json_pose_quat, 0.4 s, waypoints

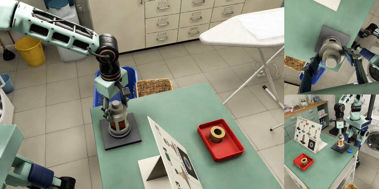R 467 220 993, -1 1 -100, -60 -80 -1, 76. Camera 588 -320 1652, -3 69 -73, 100 2 -2
{"arm": {"position": [0.467, 0.220, 0.993], "rotation": [0.005, -0.949, 0.314, 0.005], "gripper": 0.076}}

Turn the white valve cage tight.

{"arm": {"position": [0.467, 0.221, 0.991], "rotation": [0.003, -0.740, 0.673, 0.005], "gripper": 0.062}}
